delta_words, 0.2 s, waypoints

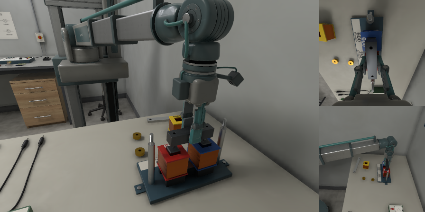R 76 214 319, 0 100 0, 36 0 -93, 25. Camera 349, 1 42 91, 100 -2 0

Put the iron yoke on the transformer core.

R down 9 close 25
